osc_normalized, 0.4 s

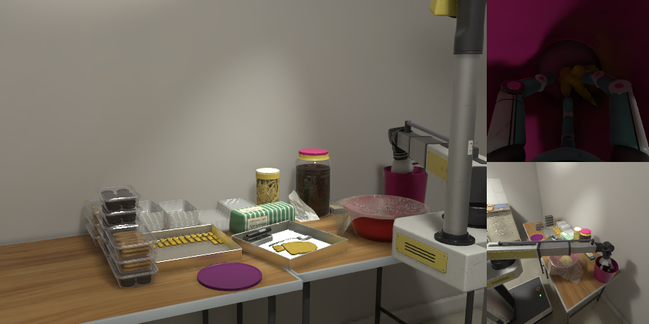R 763 -400 70, -3 -18 -98, -66 75 -11, 50, tips 0 -33 147, 29 17 147, -29 17 146. Camera -907 1098 614, 90 -40 -19, -41 -91 -1

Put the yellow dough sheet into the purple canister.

[0.001, 0.000, 0.079, 0.000, 0.000, 0.000, 0.27, 0.000, 0.000, 0.000, 0.000, 0.000, 0.000, 0.000, 0.000, 0.000]
